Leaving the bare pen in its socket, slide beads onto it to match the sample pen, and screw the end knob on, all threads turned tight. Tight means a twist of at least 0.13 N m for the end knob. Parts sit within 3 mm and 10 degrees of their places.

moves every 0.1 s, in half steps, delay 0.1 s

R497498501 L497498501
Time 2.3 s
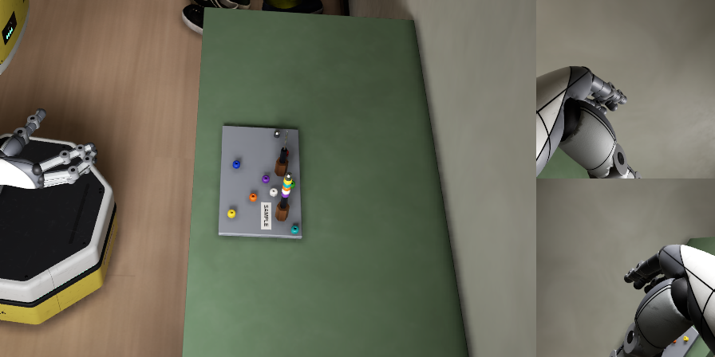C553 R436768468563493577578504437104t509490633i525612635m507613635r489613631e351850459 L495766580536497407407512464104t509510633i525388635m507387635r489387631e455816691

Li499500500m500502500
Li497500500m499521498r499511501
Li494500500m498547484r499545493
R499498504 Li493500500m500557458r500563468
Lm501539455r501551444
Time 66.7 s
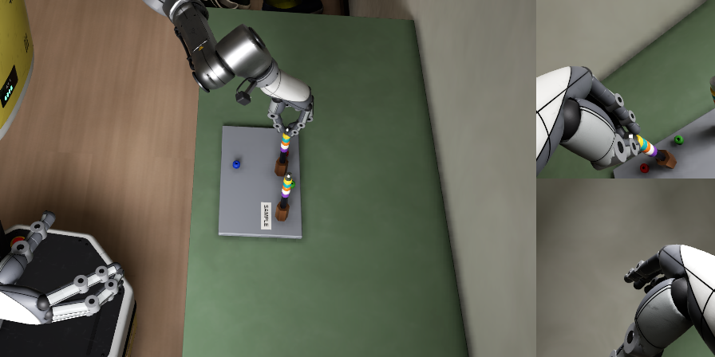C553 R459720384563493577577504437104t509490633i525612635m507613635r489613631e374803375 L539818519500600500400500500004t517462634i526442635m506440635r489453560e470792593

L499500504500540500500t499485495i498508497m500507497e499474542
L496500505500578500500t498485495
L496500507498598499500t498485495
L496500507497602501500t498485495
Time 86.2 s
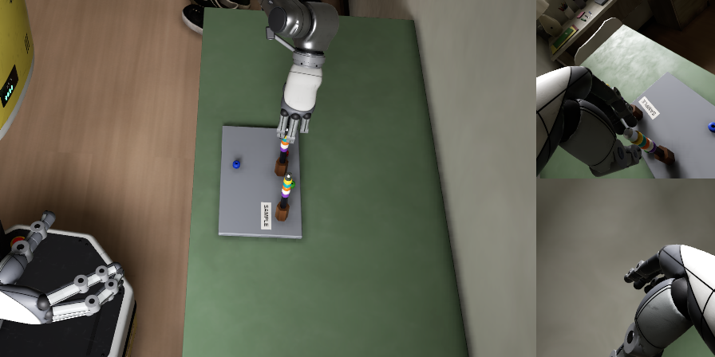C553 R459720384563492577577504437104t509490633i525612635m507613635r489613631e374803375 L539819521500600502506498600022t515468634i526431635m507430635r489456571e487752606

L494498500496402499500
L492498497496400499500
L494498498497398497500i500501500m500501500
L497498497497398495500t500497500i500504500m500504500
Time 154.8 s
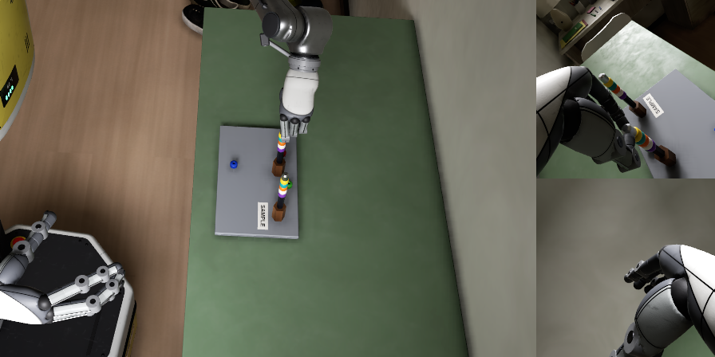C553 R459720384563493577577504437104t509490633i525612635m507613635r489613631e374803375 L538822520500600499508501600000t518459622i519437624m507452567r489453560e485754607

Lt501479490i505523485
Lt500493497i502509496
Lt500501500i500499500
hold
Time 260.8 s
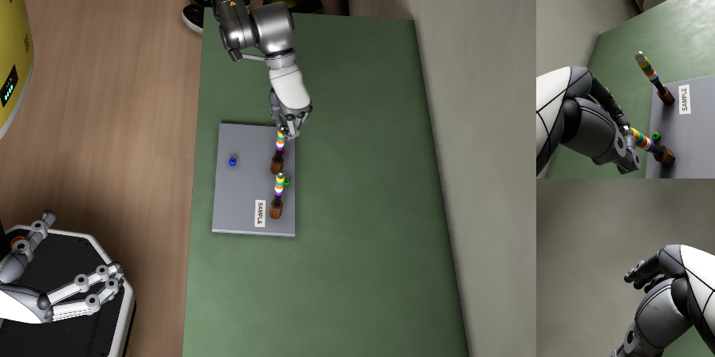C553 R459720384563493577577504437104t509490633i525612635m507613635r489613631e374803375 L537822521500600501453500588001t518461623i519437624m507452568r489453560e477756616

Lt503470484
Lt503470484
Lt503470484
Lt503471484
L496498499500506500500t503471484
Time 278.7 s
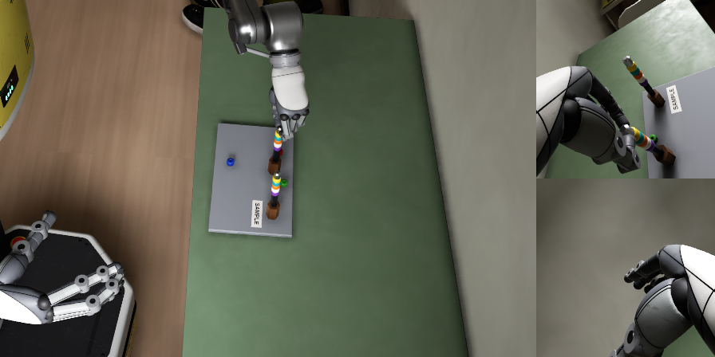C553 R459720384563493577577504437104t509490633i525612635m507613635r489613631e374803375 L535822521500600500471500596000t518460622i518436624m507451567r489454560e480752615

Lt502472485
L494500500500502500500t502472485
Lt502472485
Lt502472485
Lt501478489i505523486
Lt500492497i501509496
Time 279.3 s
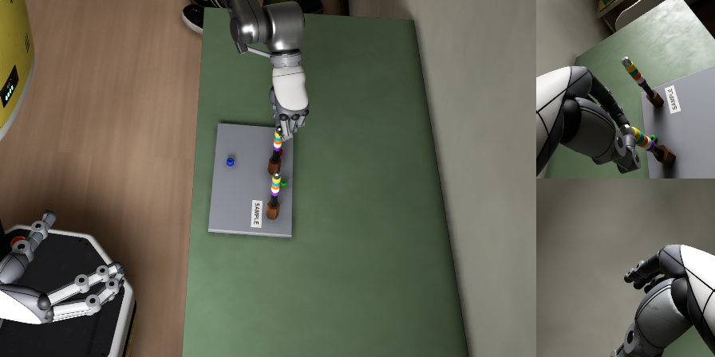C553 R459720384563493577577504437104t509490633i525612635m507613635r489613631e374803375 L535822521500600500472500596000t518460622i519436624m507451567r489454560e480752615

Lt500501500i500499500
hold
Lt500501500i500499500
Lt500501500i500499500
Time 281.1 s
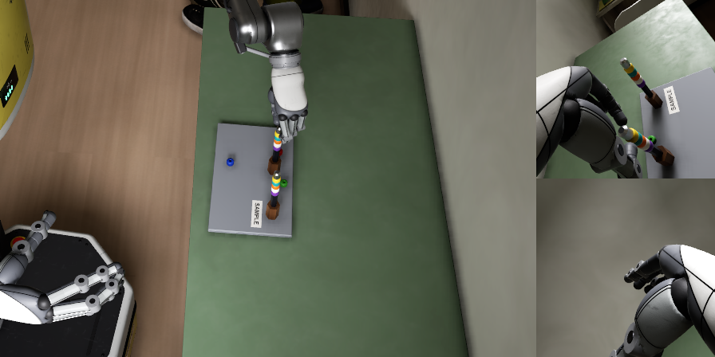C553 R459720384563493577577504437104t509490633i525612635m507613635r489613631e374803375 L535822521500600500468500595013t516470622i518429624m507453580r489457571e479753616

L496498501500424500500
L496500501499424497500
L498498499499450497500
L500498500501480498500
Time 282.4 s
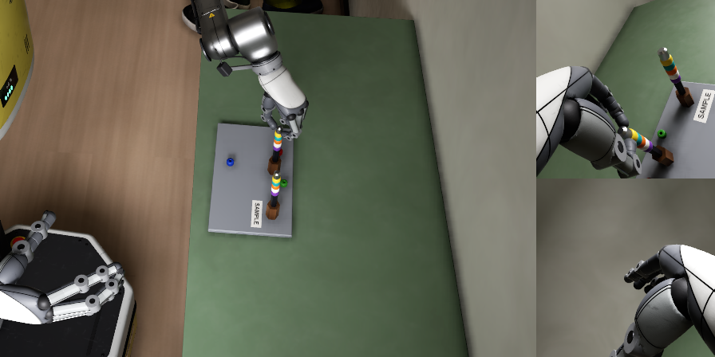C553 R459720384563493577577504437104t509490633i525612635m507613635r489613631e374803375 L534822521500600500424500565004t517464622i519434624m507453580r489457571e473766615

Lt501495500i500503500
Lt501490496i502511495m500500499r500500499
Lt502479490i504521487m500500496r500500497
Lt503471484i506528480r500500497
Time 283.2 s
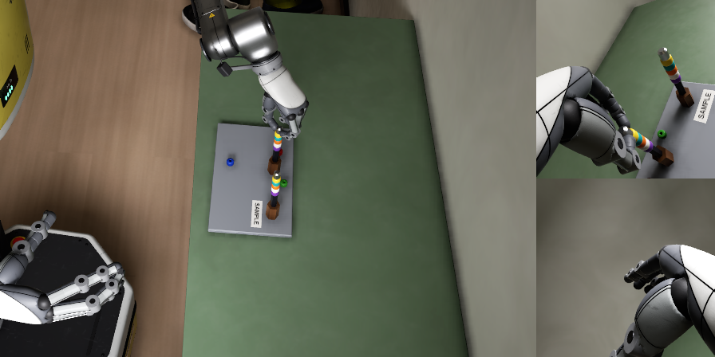C553 R459720384563493577577504437104t509490633i525612635m507613635r489613631e374803375 L534822521500600500424500565000t518461623i519436624m507453575r489456566e473766615

Lt504470484m500500497r500499497
L499500502500502500500t504470484i507530479m500500497r500499497
L499500502500516500500t504470484m500500497r500499497
L497500501500528500500t504470484m500499497
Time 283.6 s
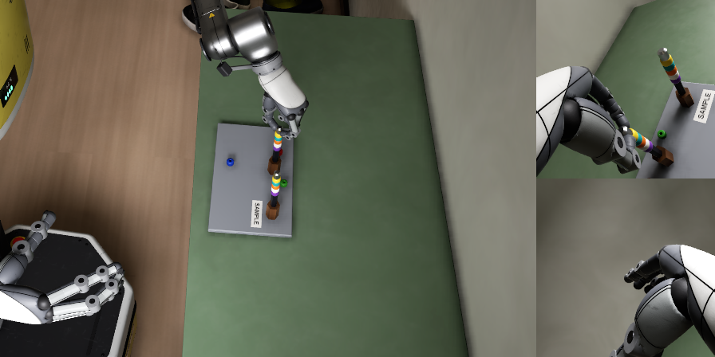C553 R459720384563493577577504437104t509490633i525612635m507613635r489613631e374803375 L534822521500600500424500565000t518460623i518436625m507453571r489455563e473766615

L497500501498522499500t504470484r500499499
Lt504470484m500499498r500499499
Lt503470484m500499499
Lt503471484
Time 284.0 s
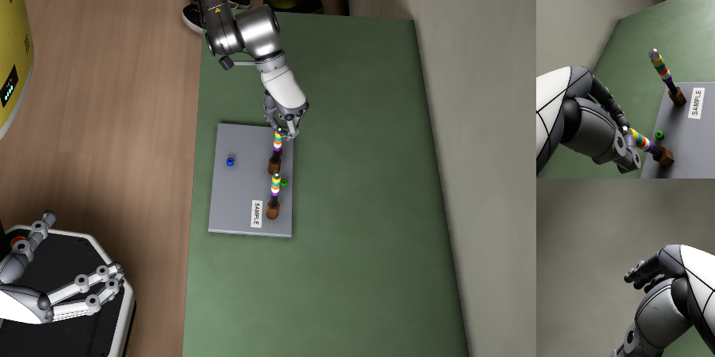C553 R459720384563493577577504437104t509490633i525612635m507613635r489613631e374803375 L534822521500600500434500575000t518460623i518436625m507452568r489454560e474762616

L498500499500504500500t503471484
L498500499502516501500t503471484
L498500499502528501500t503470484
L498500499500522500500t503471484
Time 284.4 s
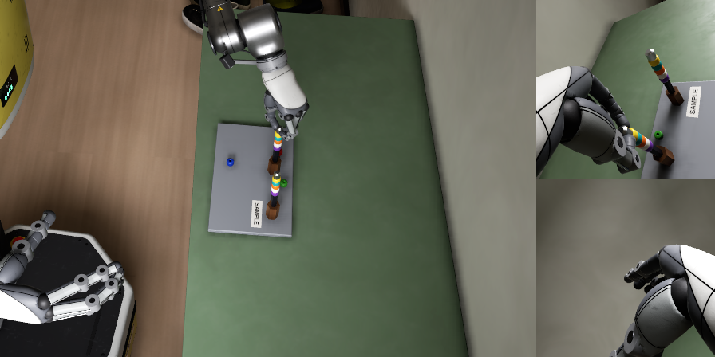C553 R459720384563493577577504437104t509490633i525612635m507613635r489613631e374803375 L535822521500600501442500581001t518460623i518436624m507451567r489454560e476759616

Lt503470484
Lt503470484
Lt503470484
L496500499500504500500t503470484
L496500499500518500500t503470484
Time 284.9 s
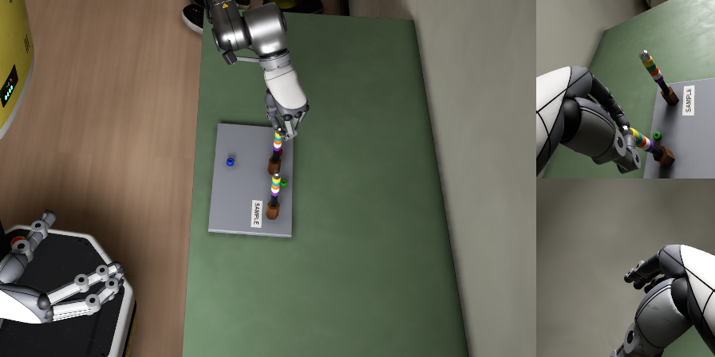C553 R459720384563493577577504437104t509490633i525612635m507613635r489613631e374803375 L535822521501600500445500583001t518460623i518436624m507451567r489454560e476758617

L496500499500528500500t503470484
L496500499500522500500t503470484
Lt503470484
Lt503470483
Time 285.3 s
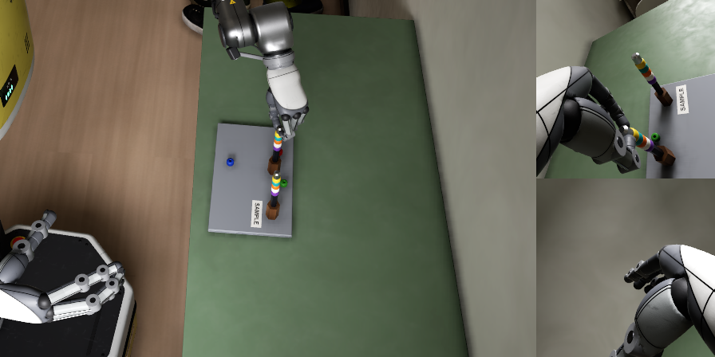C553 R459720384563493577577504437104t509490633i525612635m507613635r489613631e374803375 L535822521501600500456500590001t518460623i518436624m507451567r489454560e477755617

Lt503470483
L494500498499504502500t503471483
L496500499499512502500t503471483
L496500499502518501500t503471484
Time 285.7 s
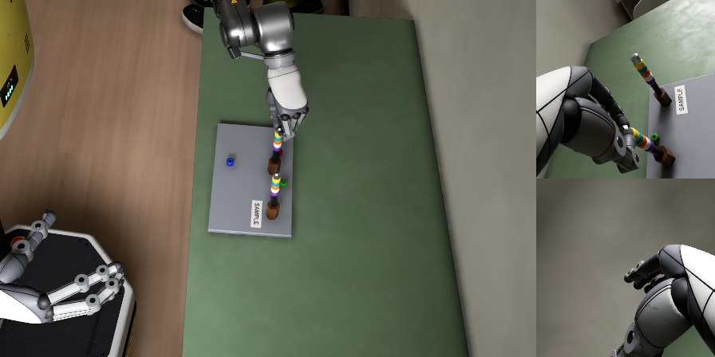C553 R459720384563493577577504437104t509490633i525612635m507613635r489613631e374803375 L535822521500600500458501591001t518460623i518436624m507451567r489454560e478754617

L494500498502514501500t503471484
L494500498500508500500t503471484
Lt503471484
Lt503471484
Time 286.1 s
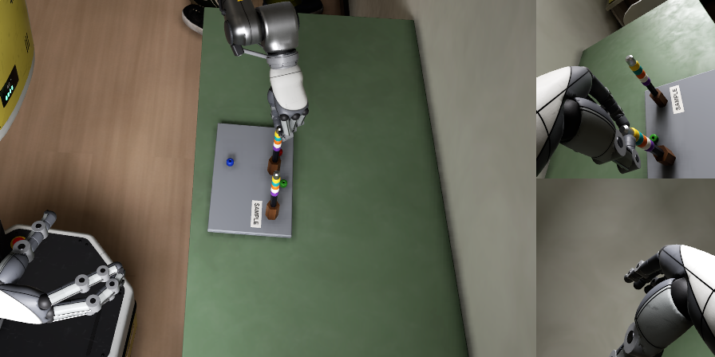C553 R459720384563493577577504437104t509490633i525612635m507613635r489613631e374803375 L535822521501600500465501594001t518460623i518436624m507451567r489454560e479752616

Lt503471484
L494500498502510501500t503471484
L494500498502518501500t503471484
L496500499499516502500t503471484
Lt503471484
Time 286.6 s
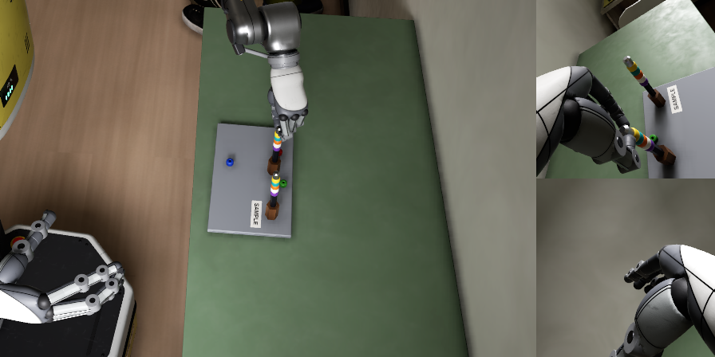C553 R459720384563493577577504437104t509490633i525612635m507613635r489613631e374803375 L535822521501600500471500596000t518460623i518436624m507451567r489454560e480750615

L494500500t503471484
Lt503471484
Lt501477489i505524485
Lt500492497i501509496
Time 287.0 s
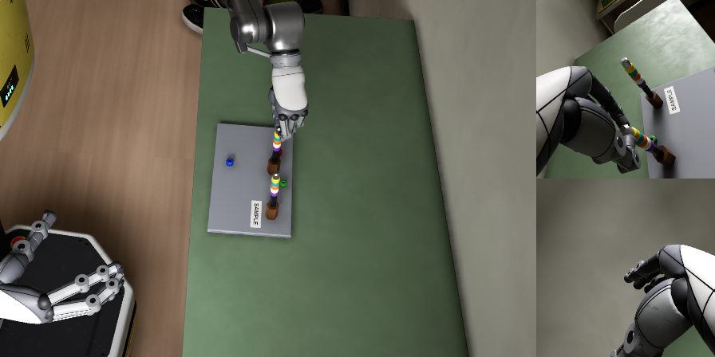C553 R459720384563493577577504437104t509490633i525612635m507613635r489613631e374803375 L535822521500600499473501596000t518460623i518436624m507451567r489454560e480750615

Lt500501500i500499500
hold
Lt500501500i500499500
Lt500501500i500499500
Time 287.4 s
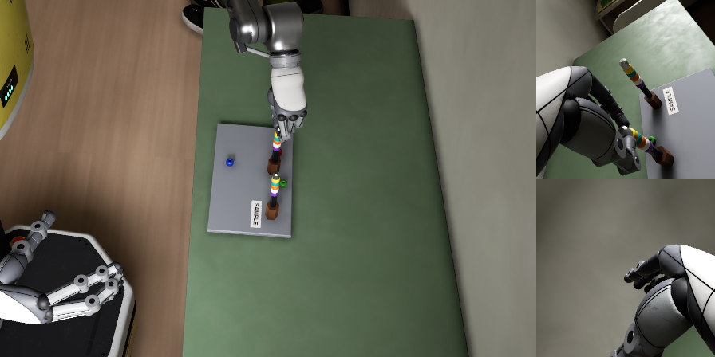C553 R459720384563493577577504437104t509490633i525612635m507613635r489613631e374803375 L534822521500600500473500596003t518462623i518434625m507451567r489454560e480750615

Lt500503500i500497500
Lt499507499i499494499m500501504r500501503
Lt499507499m500502507r500502506
Lt499504500i499498500m500502508r500503507
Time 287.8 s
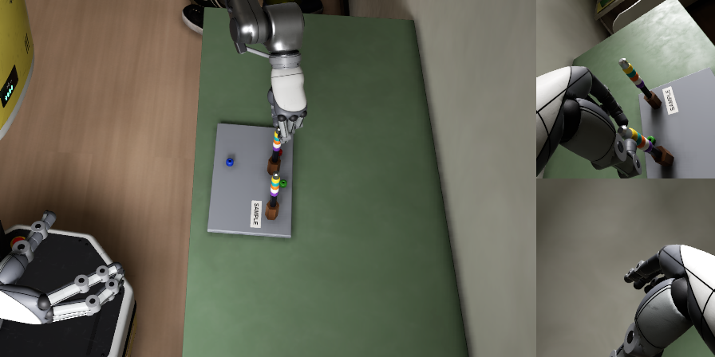C553 R459720384563493577577504437104t509490633i525612635m507613635r489613631e374803375 L534822521500600500473500596010t517467622i518430624m507452570r489455562e480750615

Lt500501500m500500507r500501506
Li500501500m500500505r500500505
hold
Lm500500502r500500502
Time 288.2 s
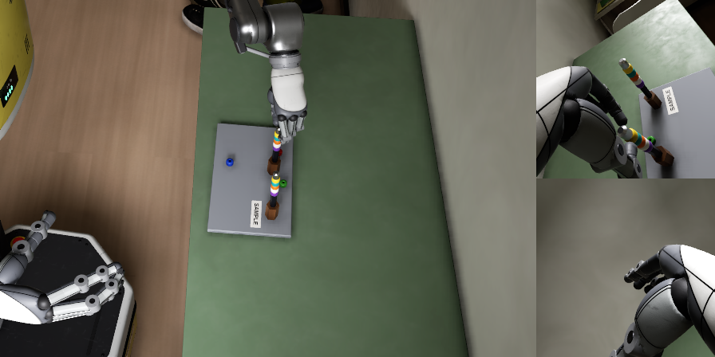C553 R459720384563493577577504437104t509490633i525612635m507613635r489613631e374803375 L534822521500600500473500596012t516469622i518429624m507453579r489456570e480750615

hold
L497498501501494498500
L497498501503466499500
L497498501502440501500
L497498501498450499500
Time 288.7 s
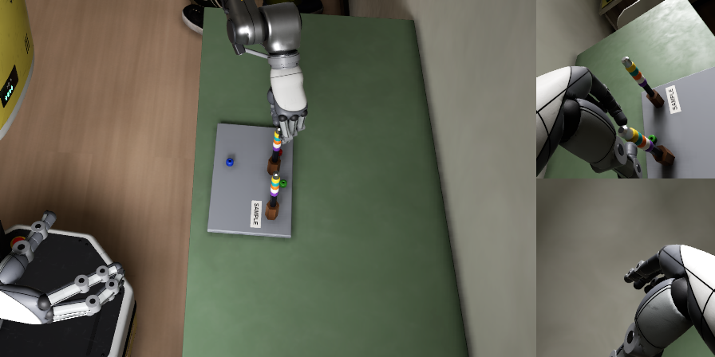C553 R459720384563493577577504437104t509490633i525612635m507613635r489613631e374803375 L535822521500600501464499593012t516469622i518429624m507453580r489456571e479752616

hold
hold
hold
hold
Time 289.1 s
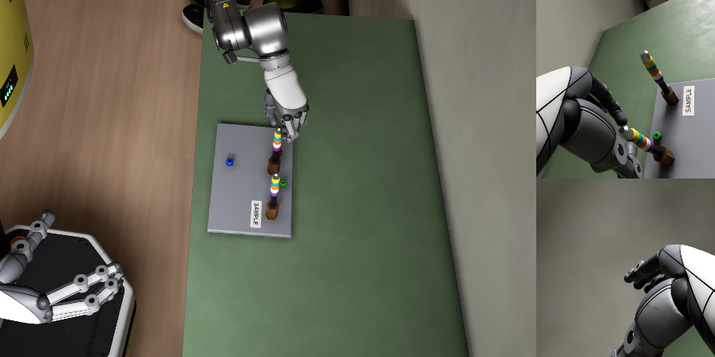C553 R459720384563493577577504437104t509490633i525612635m507613635r489613631e374803375 L535822521500600500445500583012t516469622i518429624m507453580r489456571e476757617

L496498501
Lt500498500i500502500
Lt501495500i501506500
hold
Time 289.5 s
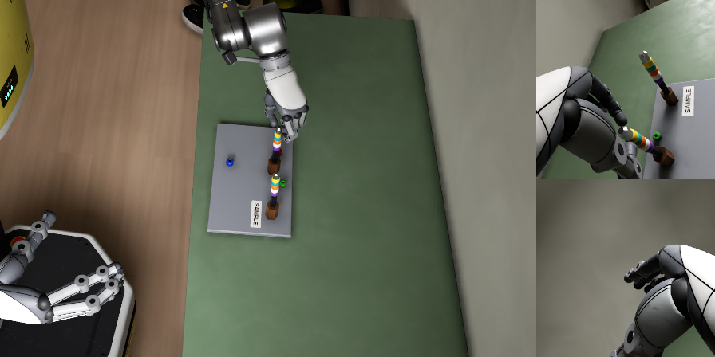C553 R459720384563493577577504437104t509490633i525612635m507613635r489613631e374803375 L534822521500600500445500583011t516469622i518429624m507453580r489456571e476757617

Lt501495500i501506500
Lt501495500i501506500
Lt501495500i501506499
Lt500495498i500506497
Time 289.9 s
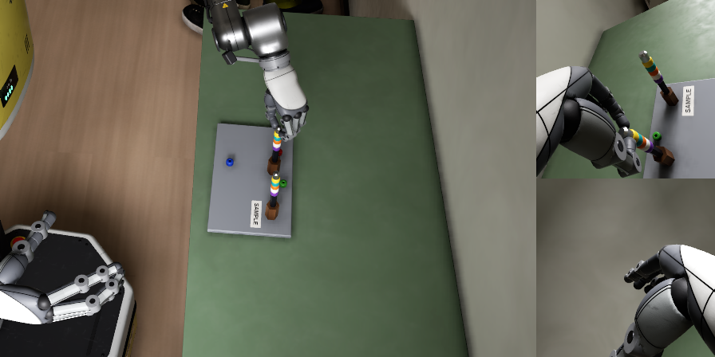C553 R459720384563493577577504437104t509490633i525612635m507613635r489613631e374803375 L534822521500600500445500583002t517463623i519436625m507453580r489456571e476757617

Lt502484493i503516490m500500497r500500498
Lt503474487i505525483r500500497
Lt504471485i506527481m500500496r500500497
Lt503470485i505528481m500500497r500500497
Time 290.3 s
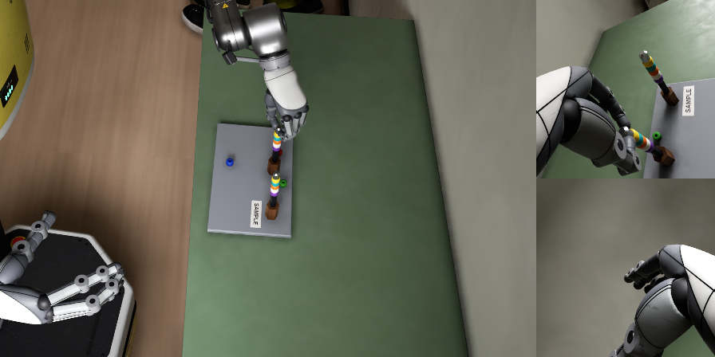C553 R459720384563493577577504437104t509490633i525612635m507613635r489613631e374803375 L535822521500600500445500583001t518462622i520437624m507453577r489456569e476757617

Lt504470485m500500497r500500497
Lt504470485m500500497r500500497
Lt504470484m500500497r500499497
Lt504470484m500500497r500499497
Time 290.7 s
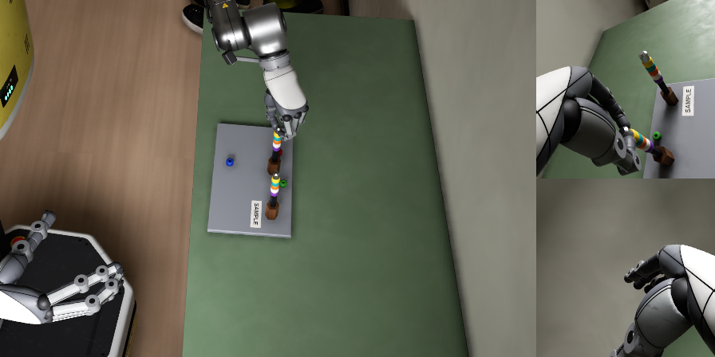C553 R459720384563493577577504437104t509490633i525612635m507613635r489613631e374803375 L534822521500600500445500583001t518462623i519437624m507453573r489456565e476757617

L497498501500502500500t503475488i505524485m500500497r500499497
L497498501500516500500t502480491i504520489m500500497r500499497
L499498502500528500500t501486494i502514493m500500497r500499497
L499498502500522500500t501484494i503516492m500499498
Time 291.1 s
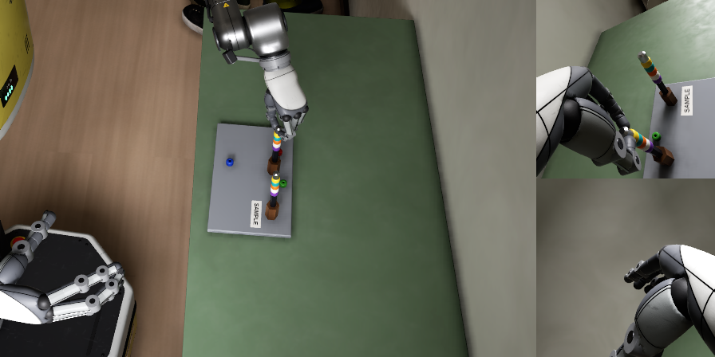C553 R459720384563493577577504437104t509490633i525612635m507613635r489613631e374803375 L534822521500600500448500586001t518462623i519437624m507453569r489455561e477756617

Lt502481492i504519490r500499499
Lt502479490i504521487m500498499
Lt502476488i505524485m500499500
L497500501500502500500t503472485i506528481r500500501
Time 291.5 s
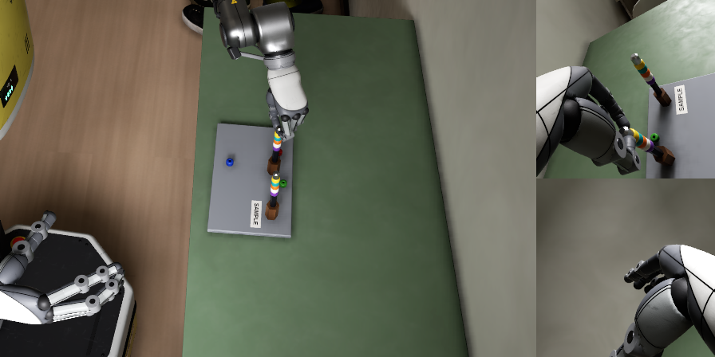C553 R459720384563493577577504437104t509490633i525612635m507613635r489613631e374803375 L535822521500600501457500590001t518461623i519437624m507451567r489453559e478753616

L496500501500516500500t504471484i506529480
L496500501500528500500t503471484e518470489
L497498501500522500500t504471484
L497498501500510500500t504471484
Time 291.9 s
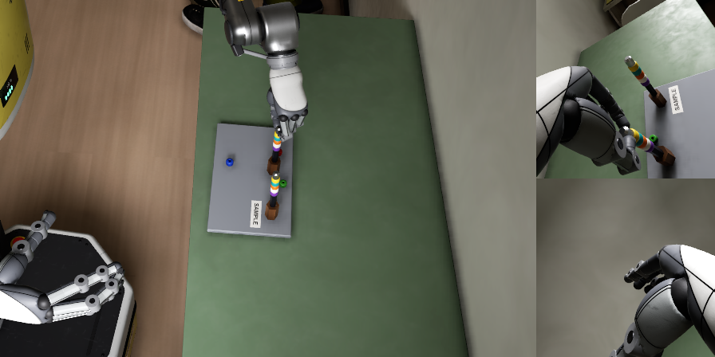C553 R459720384563493577577504437104t509490633i525612635m507613635r489613631e374803375 L535822521500600501468500595001t518461623i519437624m507451567r489454560e480750615

Lt504471484
Lt504471484
L496500501500504500500t503471484
L496500501500516500500t503471484
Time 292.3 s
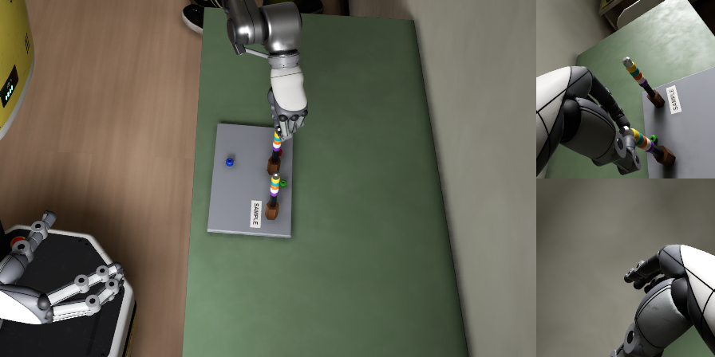C553 R459720384563493577577504437104t509490633i525612635m507613635r489613631e374803375 L535822521501600500470500595001t518461622i519437624m507451567r489454560e481749615

L496500501500528500500t503471484
L496500501500522500500t503471485
L496500501t503471485
Lt503471485
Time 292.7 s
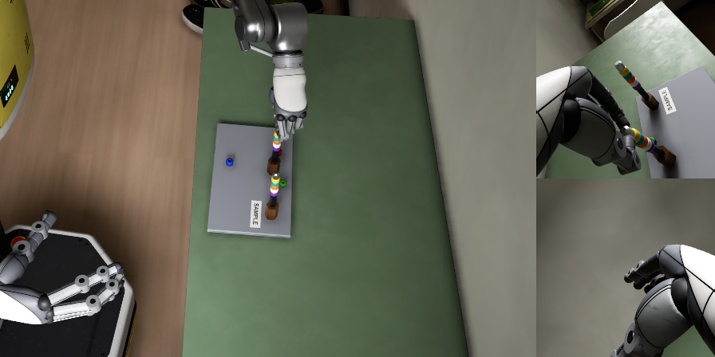C553 R459720384563493577577504437104t509490633i525612635m507613635r489613631e374803375 L535822520501600500483500598001t518461622i519437624m507451567r489454560e482747614

Lt503471485
L496500501501502503500t503471485
L496498501501510503500t503471485
L496498501500518500500t503471485
L496498501500516500500t503471485
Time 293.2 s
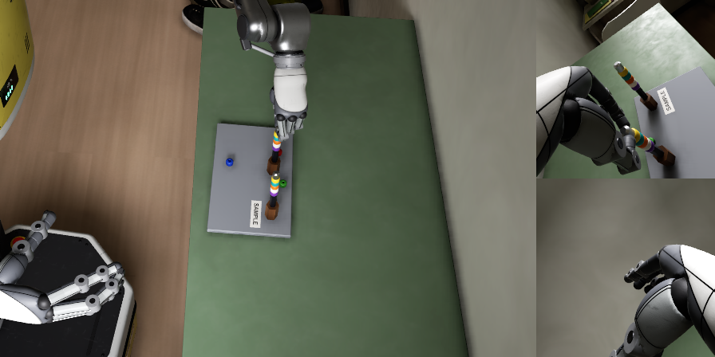C553 R459720384563493577577504437104t509490633i525612635m507613635r489613631e374803375 L535822520500600500485500599001t518461622i519437624m507451567r489454560e483746613

Lt503472485
Lt503473486
Lt503473486
Lt503473486
L497498501501508498500t502473486
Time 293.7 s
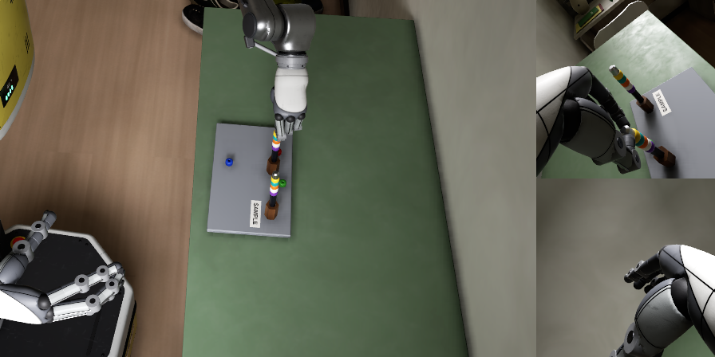C553 R459720384563493577577504437104t509490633i525612635m507613635r489613631e374803375 L535822520500600500492500600000t518460622i519437624m507451567r489454560e484746612

L497498501501518498500t502473486
L497498501502514501500t502473486
Lt502473486
Lt502473486
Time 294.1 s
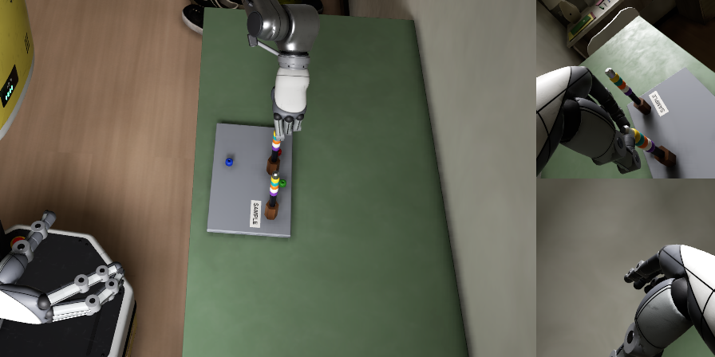C553 R459720384563493577577504437104t509490633i525612635m507613635r489613631e374803375 L535822520501600500500500600000t518460622i519437624m507451567r489454560e484747611

Lt502473486
L497498501500502500500t502473486
L497498501500512500500t502473486
L496498501503518499500t502473486
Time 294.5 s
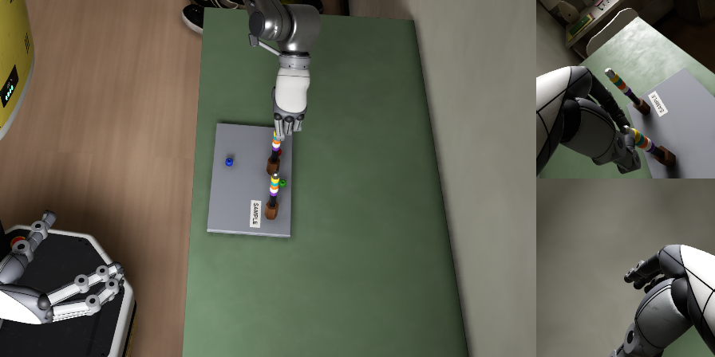C553 R459720384563493577577504437104t509490633i525612635m507613635r489613631e374803375 L535822520500600499501501600000t518460622i519437624m507451567r489454560e485747611

L497498501503514499500t502473486i507529480
L497498501t502473486
Lt502473486
Lt502473486
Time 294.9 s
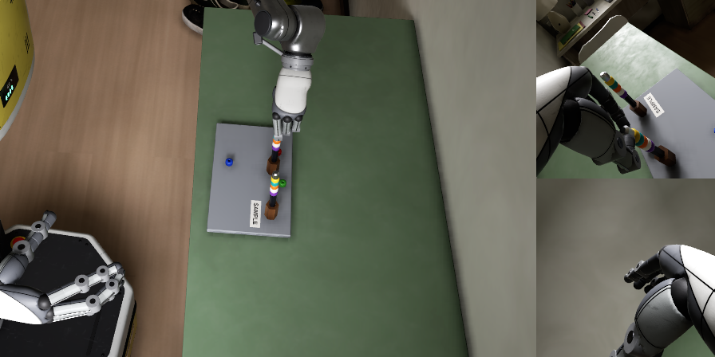C553 R459720384563493577577504437104t509490633i525612635m507613635r489613631e374803375 L535822520501600500509500600000t518460622i519437624m507451567r489454560e485747610

L497498501502502501500t502473486
L497498501502510501500t502473486
L497498501500518500500t502473486e512498483
L497498501500516500500t502473486
Lt502473486i507529479
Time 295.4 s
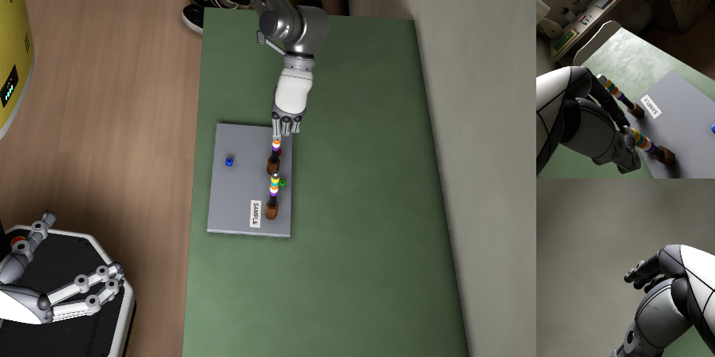C553 R459720384563493577577504437104t509490633i525612635m507613635r489613631e374803375 L535822520500600499517501598000t518460622i519437624m507451567r489454560e487747608

Lt502473486
Lt502473486
Lt501479491i505523486
Lt500493497i502509496
Lt500501500i500499500
hold
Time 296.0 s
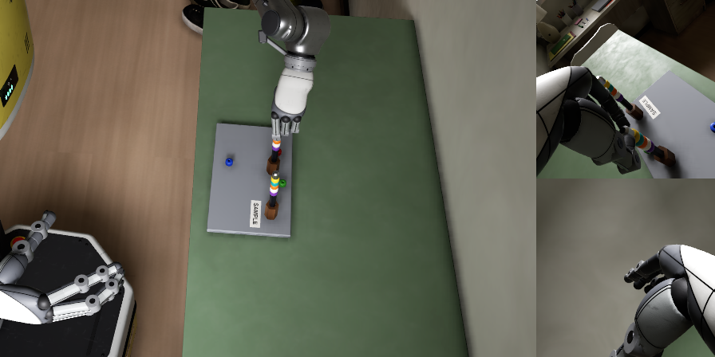C553 R459720384563493577577504437104t509490633i525612635m507613635r489613631e374803375 L535822520500600500518500598000t518461622i519437624m507451567r489454560e487747608

Lt500501500i500499500
hold
Lt500502500i500497500
Lt499507500i499493499m500501504r500501503
Lt499508500m500502507r500501506
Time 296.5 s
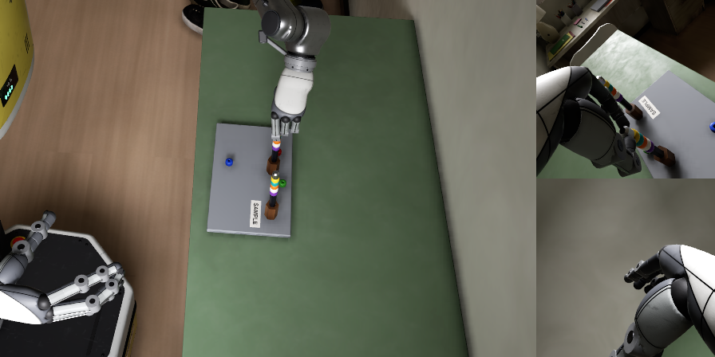C553 R459720384563493577577504437104t509490633i525612635m507613635r489613631e374803375 L535822520500600500518500598005t517464622i518433625m507451568r489454560e487747607

Lt499504500i499497499m500502508r500501506
Lm500500507r500501506
Lm500500505r500502505
hold
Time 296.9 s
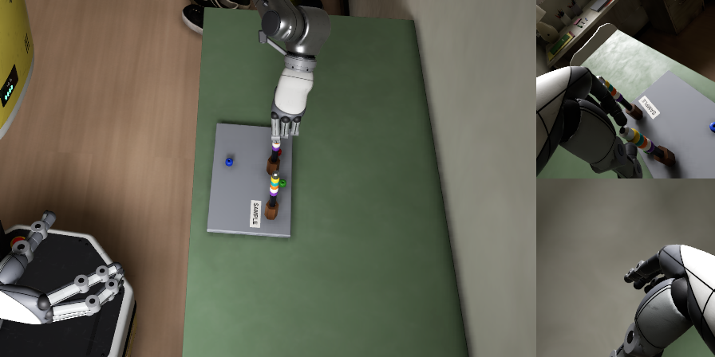C553 R459720384563493577577504437104t509490633i525612635m507613635r489613631e374803375 L535822520500600500518500598012t516470622i518429623m507454576r489455567e487747607

Lm500500502
Lr500500501
L497500501500494500500
L499500504503462499500
L498502506503428499500
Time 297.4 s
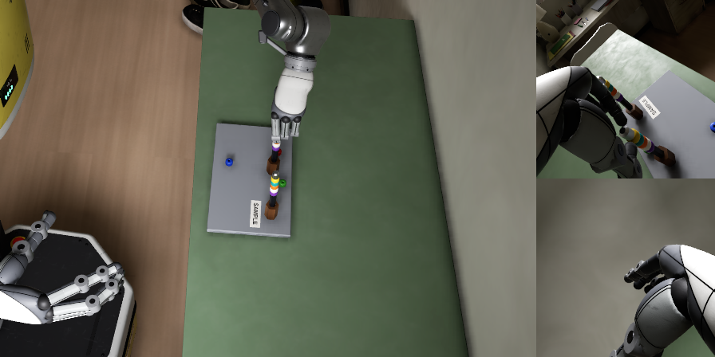C553 R459720384563493577577504437104t509490633i525612635m507613635r489613631e374803375 L535822520500600500514500599012t516469622i518429623m507453580r489457571e486746609

L492498504500414500500e459524545
L491498501496416499500
L496498501497442497500
hold
